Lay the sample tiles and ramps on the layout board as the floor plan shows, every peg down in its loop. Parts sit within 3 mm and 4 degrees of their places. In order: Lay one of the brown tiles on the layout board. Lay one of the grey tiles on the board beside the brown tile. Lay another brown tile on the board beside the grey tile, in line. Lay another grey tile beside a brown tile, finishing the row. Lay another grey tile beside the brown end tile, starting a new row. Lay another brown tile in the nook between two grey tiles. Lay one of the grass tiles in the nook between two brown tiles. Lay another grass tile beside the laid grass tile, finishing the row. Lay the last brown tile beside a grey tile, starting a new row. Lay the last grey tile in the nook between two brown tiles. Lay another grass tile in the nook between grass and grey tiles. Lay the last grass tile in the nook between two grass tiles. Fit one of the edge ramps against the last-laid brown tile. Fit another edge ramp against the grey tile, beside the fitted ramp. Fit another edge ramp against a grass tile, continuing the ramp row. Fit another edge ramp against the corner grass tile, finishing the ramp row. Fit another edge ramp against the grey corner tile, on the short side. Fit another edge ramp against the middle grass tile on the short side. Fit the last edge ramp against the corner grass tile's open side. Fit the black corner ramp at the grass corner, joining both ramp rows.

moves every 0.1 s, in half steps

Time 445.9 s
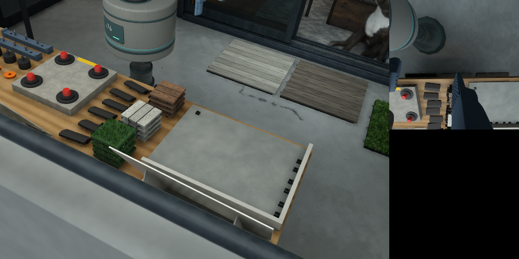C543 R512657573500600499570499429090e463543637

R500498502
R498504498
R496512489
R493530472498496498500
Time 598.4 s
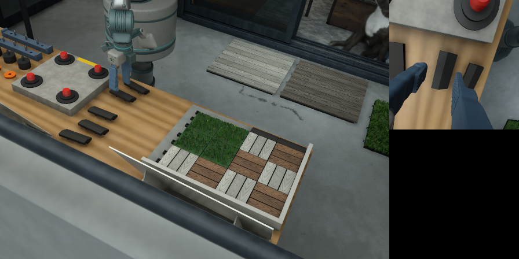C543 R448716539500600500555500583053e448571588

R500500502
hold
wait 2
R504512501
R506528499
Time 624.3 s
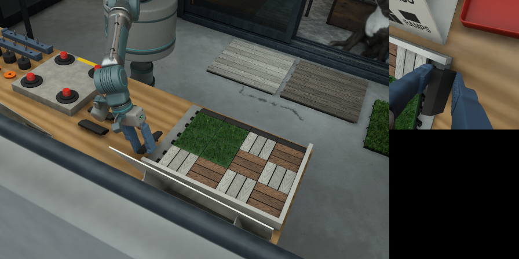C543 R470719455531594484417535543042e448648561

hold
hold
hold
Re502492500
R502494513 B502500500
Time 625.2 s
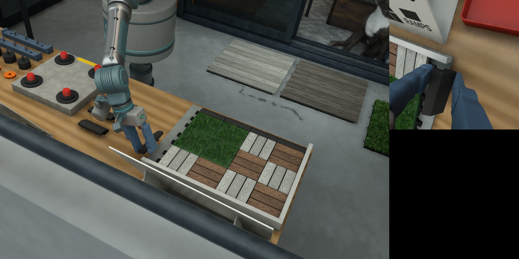C543 R471720456531594484417535543042e448634558

R513494529 B514503500
R516494530 B514503500
R517494528 B514503500
R514496529 B514503500
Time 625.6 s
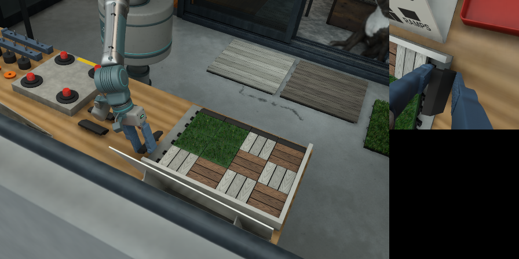C543 R470719456531594484417535543042e446623555

R513494525 B513503500
R510496520 B510502500
R509494516 B507502500
R505496513 B505501500
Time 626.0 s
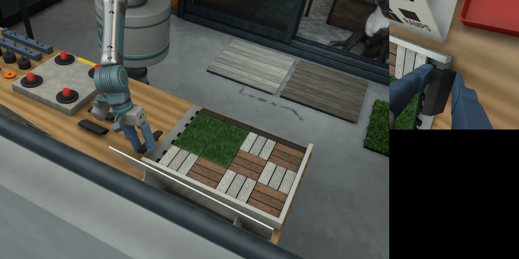C543 R470719456531594484417535543042e445618552

hold
R499496504
hold
hold
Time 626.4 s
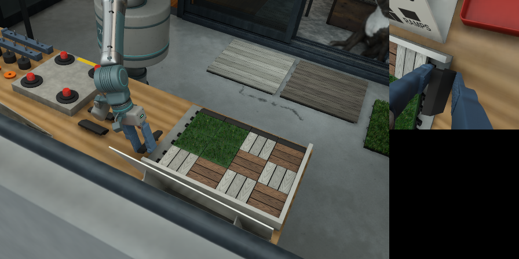C543 R470719456531594484417535543042e445617552

hold
R507500497500500500511
R516504491
R526512485498500500500
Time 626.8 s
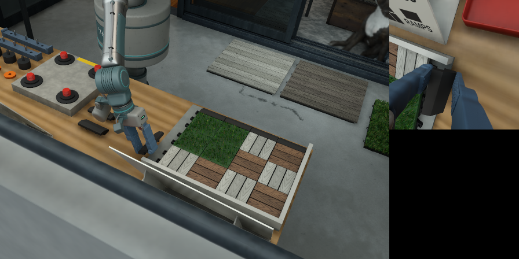C543 R471720455531594484417535543042e446620552

R528518481
R521516486
R511512494498500500500
R504514499
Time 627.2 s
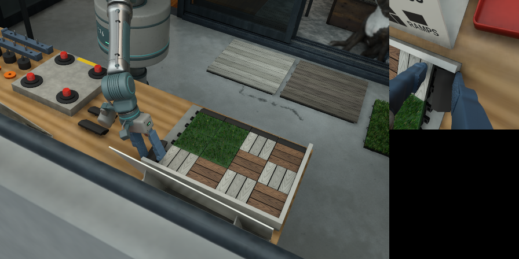C543 R476722451531593483417536542053e448627550

R502516500498500500500
hold
hold
R502516502
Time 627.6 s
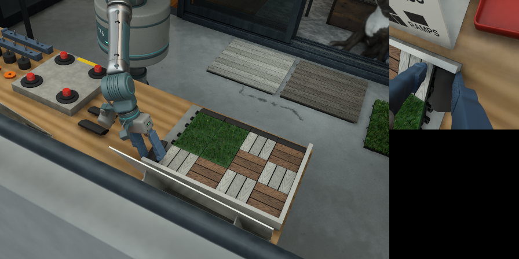C543 R476722451532593483417536542053e448629550

hold
hold
R502508502
R502498502
R505478507
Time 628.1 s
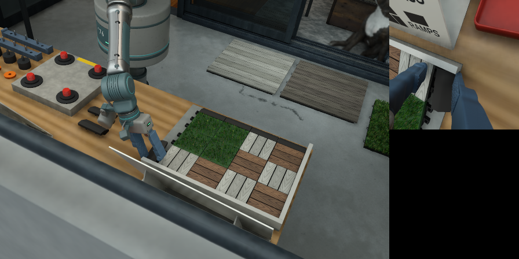C543 R476722451532593483417536542053e448629550

R505458513500500502495
R505450524502498509500
R504460531507496516500
R507476536508494520500
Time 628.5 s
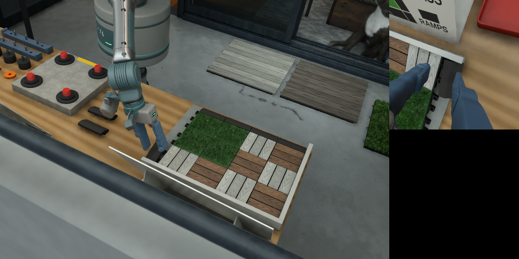C543 R478714455525596486414529541048e450619552

R507486538510492520500
R506492540512492523500
R506494540512492523500
R506494540510492522500
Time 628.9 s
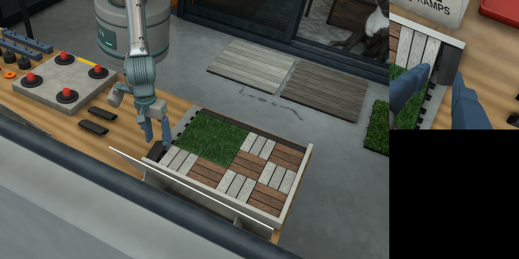C543 R479713463510599495408512538048e456616554

R504494540510492522500
R505494536507496516500
R506494530504498509500
R502494519501498504500
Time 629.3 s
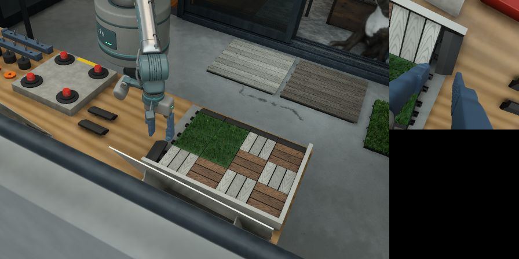C543 R480713469500600500406501535048e460614555

hold
hold
hold
hold
R501508504
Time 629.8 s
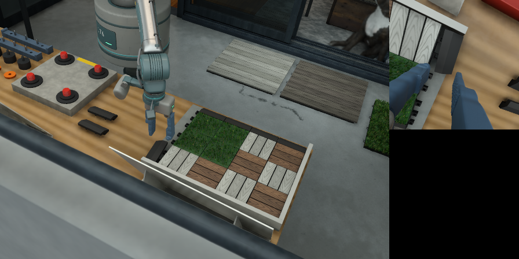C543 R480713469500600500406500535048e461613556

R501520506500502500500
R501532506
R501536504500502500500
R499534504500502500500
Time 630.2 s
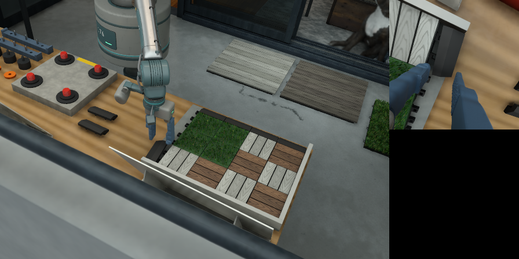C543 R480719470500600500407500536048e461617555

R499526504500502500500
R499518504
R501518506
R501518506502500502460
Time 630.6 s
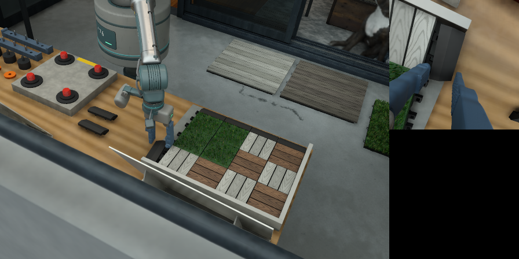C543 R480722469502600499407502537048e461619554

R500516508503500505460
R500516508503500507460
R498514508503500507490
R494520509503500505490
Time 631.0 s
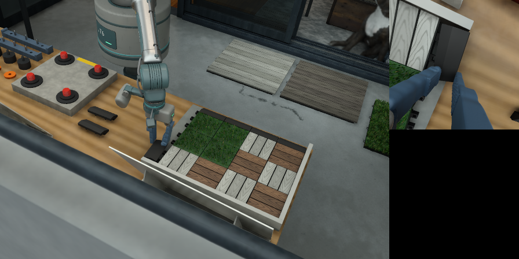C543 R481721469502600498407502537025e461619554

R494522509505500505490
R497512505503500505494
hold
hold
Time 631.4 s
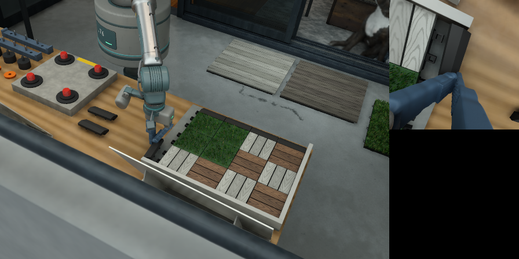C543 R480723469500600500407500537000e461620554

hold
hold
R500496502500500500500
hold
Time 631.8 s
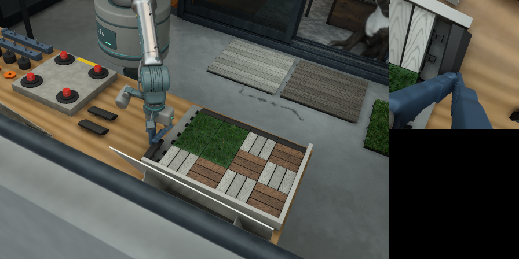C543 R480723469500600500407500537000e461620554

hold
hold
hold
R501486504
R499474504
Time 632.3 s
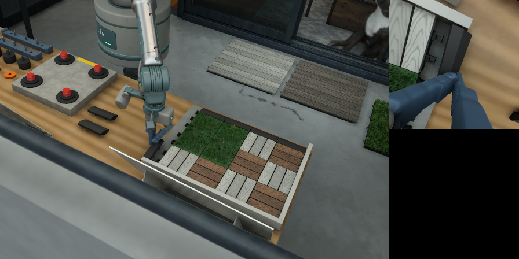C543 R480723469500600500407500537000e461619554

R498456502497502495500
R492450498496502491540
R486458491496502489540
R480478486498502489540
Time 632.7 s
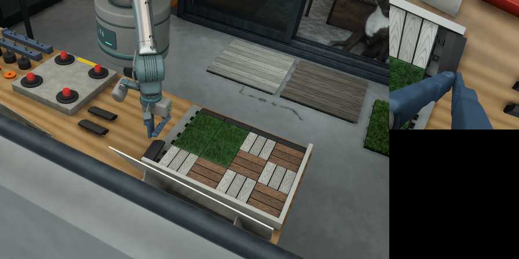C543 R479714468505600497408506538012e458612555

R488492489499502494536
hold
hold
R499494506498500500500
